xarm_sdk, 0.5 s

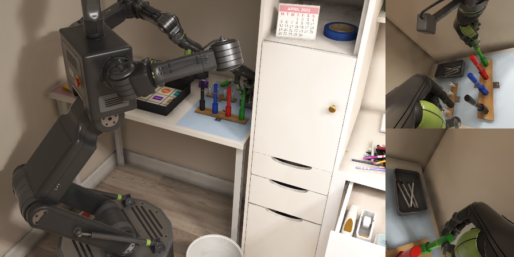R 559 -132 140, -1 1 -100, 99 -17 -1, 6, tips 14 37 124, 23 59 125, 6 59 124, -9 40 61, -21 40 55. L 437 51 193, 0 -1 -100, -94 34 0, 8, tips 15 -30 125, 15 -64 126, 6 -43 74, -10 -40 66, -22 -40 59. Base. Camera -402 -1419 1006, 41 73 -55, 87 -49 0
right.set_servo_cartesian([558.7, -132.3, 140.1, -179.4, -0.3, 80.4])
right.set_gripper_position(57)
right.move_thumb(13.5, 37.2, 123.6)
right.move_index(23.5, 58.6, 125.0)
right.move_middle(6.0, 58.6, 124.4)
right.move_ring(-9.4, 40.2, 61.1)
right.move_little(-20.6, 39.7, 55.5)
left.set_servo_cartesian([437.4, 51.2, 192.9, 179.9, -0.4, -109.9])
left.set_gripper_position(72)
left.move_thumb(15.2, -30.4, 124.6)
left.move_index(15.0, -63.6, 125.9)
left.move_middle(6.1, -43.4, 74.1)
left.move_ring(-10.0, -40.5, 66.2)
left.move_little(-21.6, -39.6, 59.3)
base.move(0.0, 0.0, 0.0)

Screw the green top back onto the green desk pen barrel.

right.set_servo_cartesian([559.8, -131.0, 140.0, -179.9, -0.1, 11.8])
right.set_gripper_position(0)
right.move_thumb(16.7, 52.2, 118.4)
right.move_index(21.7, 50.4, 122.2)
right.move_middle(5.9, 52.0, 121.4)
right.move_ring(-9.6, 41.0, 56.7)
right.move_little(-20.9, 40.5, 52.4)
left.set_servo_cartesian([437.8, 52.3, 192.7, 179.9, -0.4, -109.9])
left.set_gripper_position(71)
left.move_thumb(15.3, -30.5, 124.8)
left.move_index(14.7, -63.5, 125.9)
left.move_middle(6.1, -43.3, 74.1)
left.move_ring(-10.0, -40.6, 66.3)
left.move_little(-21.4, -39.5, 59.3)
base.move(-0.1, 0.0, 0.0)
